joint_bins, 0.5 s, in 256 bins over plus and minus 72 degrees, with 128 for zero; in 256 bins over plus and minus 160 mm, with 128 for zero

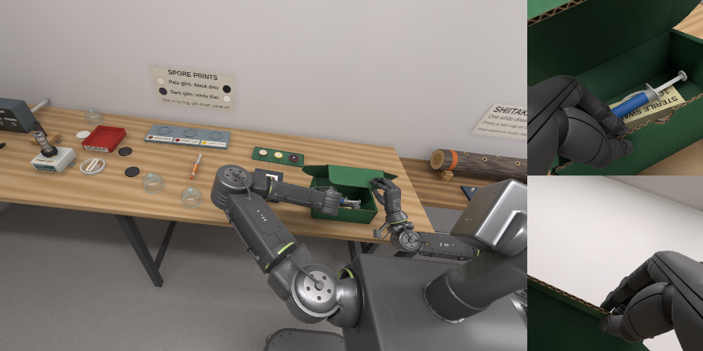R joints 62 49 -94 132 -63 -68 114, 482 -49 203, 89 44 -16, 17 1 98, 1, tips 10 31 105, 17 44 106, 3 47 105, -12 48 104, -24 45 92. L joints 97 45 -109 131 38 -59 110, 464 48 80, 6 -38 -92, -100 2 -7, 0, tips 13 -31 105, 18 -42 105, 4 -42 105, -10 -41 103, -23 -42 92. Torso joints 665. Base. Camera -116 341 784, 71 -2 -71, 6 -99 9

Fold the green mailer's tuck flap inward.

133 128 144 134 164 134 116 2 129 128 128 128 128 128 128 128 128 129 127 127 127 128 128 128 128 128 128 128 128 128 0 128 128 128 128 128 128 128 128 128 128 128 128 128 128 128 128 128 128 128
